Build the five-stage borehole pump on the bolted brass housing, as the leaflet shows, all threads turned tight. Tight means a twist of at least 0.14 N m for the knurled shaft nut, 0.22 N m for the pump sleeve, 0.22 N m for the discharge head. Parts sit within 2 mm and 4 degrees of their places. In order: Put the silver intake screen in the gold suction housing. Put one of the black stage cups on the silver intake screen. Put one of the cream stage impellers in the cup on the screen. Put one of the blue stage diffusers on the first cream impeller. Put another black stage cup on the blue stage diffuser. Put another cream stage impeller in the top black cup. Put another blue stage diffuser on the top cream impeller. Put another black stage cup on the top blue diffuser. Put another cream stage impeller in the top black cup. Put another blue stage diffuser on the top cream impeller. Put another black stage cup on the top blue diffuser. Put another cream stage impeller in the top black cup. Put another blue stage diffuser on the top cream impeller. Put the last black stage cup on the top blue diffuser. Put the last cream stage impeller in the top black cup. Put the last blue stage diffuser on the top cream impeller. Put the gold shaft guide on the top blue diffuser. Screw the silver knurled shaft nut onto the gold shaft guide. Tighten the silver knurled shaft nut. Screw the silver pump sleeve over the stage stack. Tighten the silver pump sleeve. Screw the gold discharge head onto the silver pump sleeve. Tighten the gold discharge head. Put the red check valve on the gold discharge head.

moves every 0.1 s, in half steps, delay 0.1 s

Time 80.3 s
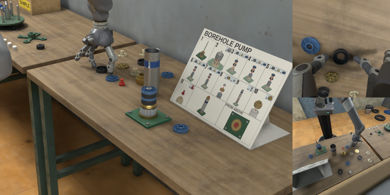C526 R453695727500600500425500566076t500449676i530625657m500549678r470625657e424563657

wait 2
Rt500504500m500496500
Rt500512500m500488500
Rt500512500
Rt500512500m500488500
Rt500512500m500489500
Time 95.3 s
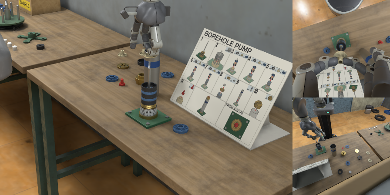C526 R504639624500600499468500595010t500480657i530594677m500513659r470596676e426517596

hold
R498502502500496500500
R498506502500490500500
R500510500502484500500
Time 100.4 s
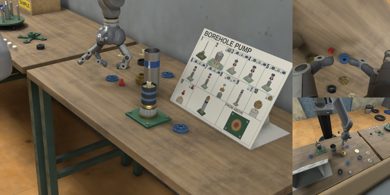C526 R466685700499600500405500532040t500467658i530625657m500530660r470625657e434548639

R498536533502494498500
R500522514
R503510504502498500500
hold
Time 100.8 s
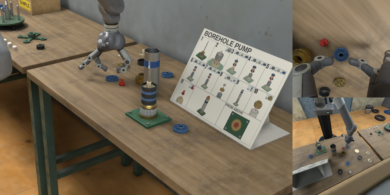C526 R466691706500600499404500528040t500467658i530625657m500530660r470625657e434554643

R500500498
hold
hold
hold
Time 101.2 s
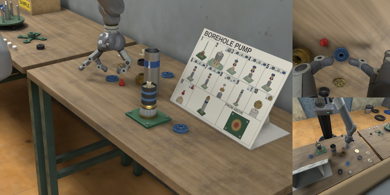C526 R466692706500600500404500527040t500467658i530625657m500530660r470625657e434554643

R498510500t500504500m500496500
R498518500t500505500m500495500
R498522500t500505500m500495500
R500520500t500504500m500495500
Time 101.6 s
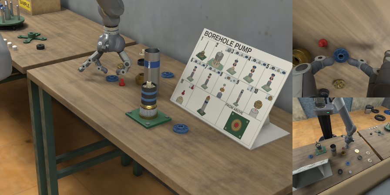C526 R466694706500600500404500527035t500470658i530625657m500528660r470625657e435555644

R500516498m500495500
R500508500t500503500m500495500
R500502500t500503500m500495500
Rt500504500m500495500
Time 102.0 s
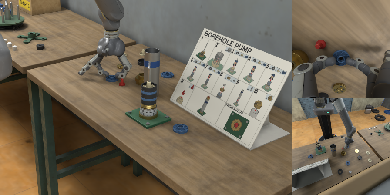C526 R466698706500600500404500527025t500473658i530625657m500522660r470625657e435558645

Rt500504500m500495500
Rt500504500m500495500
Rt500504500m500495500
Rt500500499m500499499
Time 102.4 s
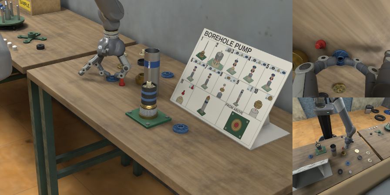C526 R466698706500600500404500527017t500477658i530625657m500517660r470625657e435558644

Rt500502498i500497503m500496497r500497503
Rt500503497i500493506m500494496r500493506
R500498500i500493506r500493506
R500488498t500504498i500492506m500493497r500492506
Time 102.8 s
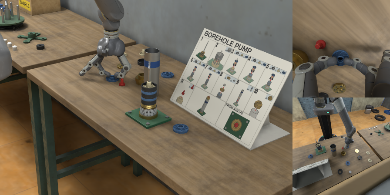C526 R466698706500600500404500527016t500477658i530621661m500516660r470621661e435557644

R499474494502502500500i500492506r500492506
R499454480i500492506r500492506
R499438462502504500500i500492505r500492505e485438468
R502430443502504500500i500492505r500492505
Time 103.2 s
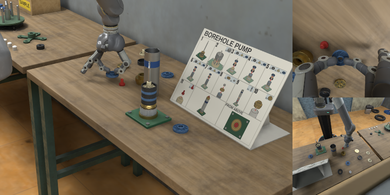C526 R466690703500600501404500529016t500477658i530612668m500516660r470611668e434552642

R507430430504504499500i500492505r500492505
R514434423504504499500i500492505r500492505
R519438421502506500500
R523442420500506500500
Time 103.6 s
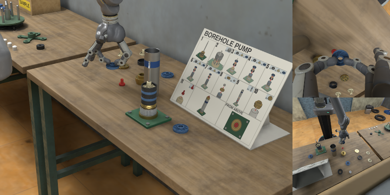C526 R468675688502600504405500532016t500477658i530602673m500516660r470602674e431536629

R527444420500506500500
R531444419500508502500
R534444421500508502500
R538446422500508500500
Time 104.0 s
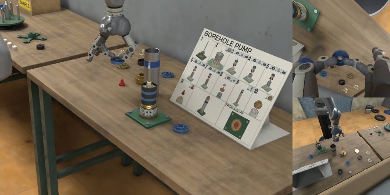C526 R474662670502600505407500537016t500477658i530600675m500516660r470600675e429524614

R540446424498510500500
R540448424498510502500
R544452423498510502500
R548456423496512503500
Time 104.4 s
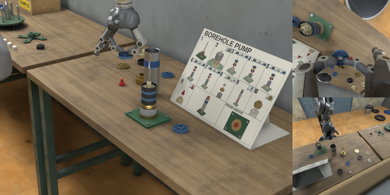C526 R483650653502600505410500544016t500477658i530600675m500516660r470600675e425517602

R550458422496512503500
R552462422496512501500
R554468424496514501500
R551478432496514503500
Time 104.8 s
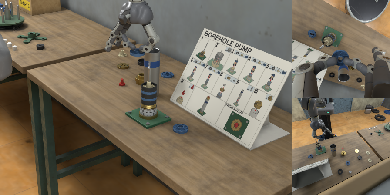C526 R494641635501600503414500552016t500477658i530600675m500516660r470600675e424515594

R545488443496512503500
R533496463496508501500
R519498479496506501500
R509500491
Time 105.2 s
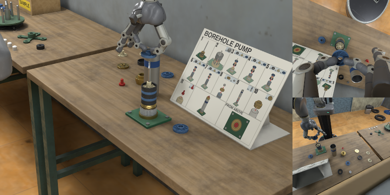C526 R503639624500600501419500558016t500477658i530600675m500516660r470600675e427516590

hold
hold
hold
hold
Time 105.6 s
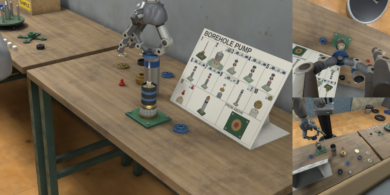C526 R504639624500600500419500559016t500477658i530600675m500516660r470600675e427517590

R498512502
R498526502
R498546500
R500564500
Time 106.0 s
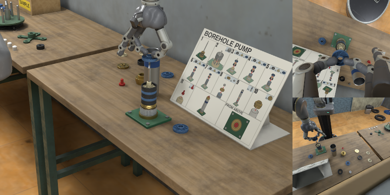C526 R504643624500600500419500559016t500477658i530600675m500516660r470600675e429518591

R500576500e532528514
R500576500
R500560500
R500540500
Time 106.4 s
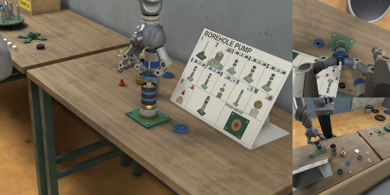C526 R503659624499600500419500559016t500477658i530600675m500516660r470600675e436524593

R500528500
R498522500
R498514498
hold
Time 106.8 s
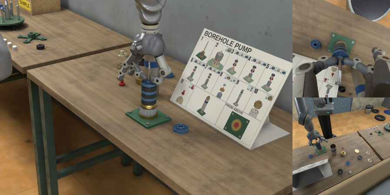C526 R503665624500600500419500559016t500477658i530600675m500516660r470600675e439527594

hold
hold
hold
R500498500t500502499m500497499
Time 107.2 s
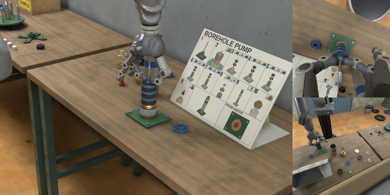C526 R503666624500600500419500559016t500477658i530600675m500516660r470600675e439528594

Rt500501500m500499500
R500496500t500498500m500502500
R500494500t500497500m500503500
R500486500t500495500m500505500
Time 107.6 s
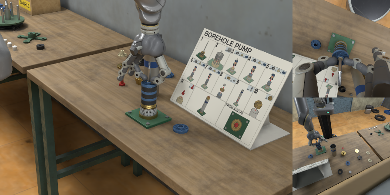C526 R503665624500600500419500559017t500476658i530600675m500517660r470600675e439527594

R500478500t500498500i500512493m500506500r500512492
R500472500i500518488r500518488
R500472500i500517488r500519487
R500482500i500513490r500514489
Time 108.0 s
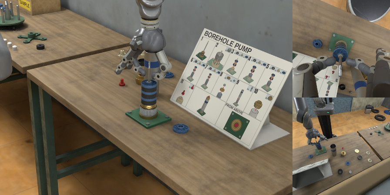C526 R503660624500600500419500559026t500474658i530612667m500523660r470612667e437525593

Ri500509492r500509493
Ri500506495
Rr500503497
R500498500i500505496
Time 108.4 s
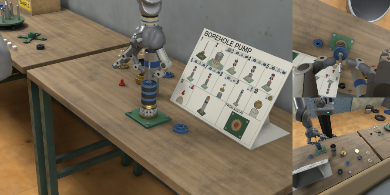C526 R503659624500600500419500559026t500474658i530621660m500523660r470624657e436524593

R500490498i500503497r500501499
R497480492498500500500r500503497
R491462479496500503500r500503497
R485446468493500505500r500504496
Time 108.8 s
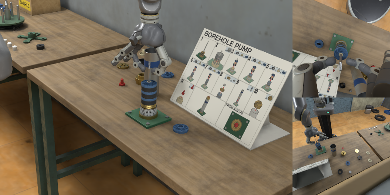C526 R503655623500600499419500559026t500474658i530625657m500523660r470621660e435523592

R481436464491500507500
R482434470491500507500r500505496
R492442489
R503456510500500500500r500504496
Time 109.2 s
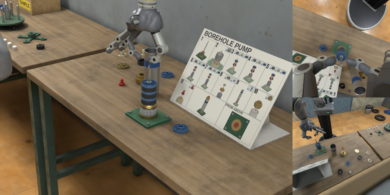C526 R499641616496600493419500559026t500474658i530625657m500523660r470622659e427517590

R516480528506500497500r500501499
R521498537509500495500
R519506532507500495500
R511506519505500495500
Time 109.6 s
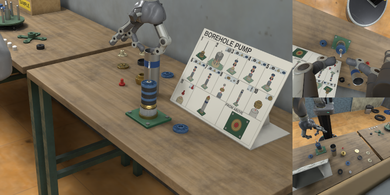C526 R502638622498600498419500559026t500474658i530625657m500523660r470625657e426516591

R503504508
R502502502
hold
hold
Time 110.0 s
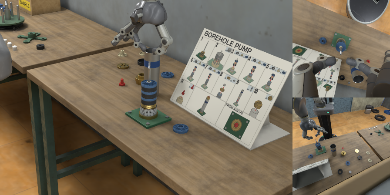C526 R504638624500600499419500559026t500474658i530625657m500523660r470624657e427517591

B501500501
B508500505
B521500514
B535501525
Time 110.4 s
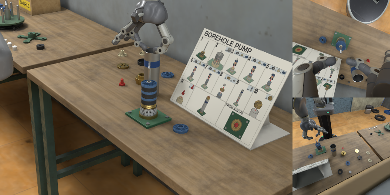C526 R505638626500600500419500558026t500474658i530625657m500523660r470624657e428517592

R503504506 B546501533
B553502537
B557502540
B557502540
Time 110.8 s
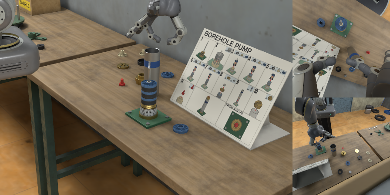C526 R518639652500600500413500549026t500474658i530625657m500523660r470624657e443517607

B552502536
B543501530
B532501522
B518501513
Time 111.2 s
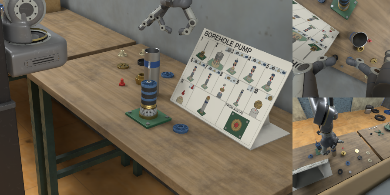C526 R528639678500600499408500540026t500474658i530625657m500523660r470624657e460517627

R499498496502500500500
hold
hold
hold
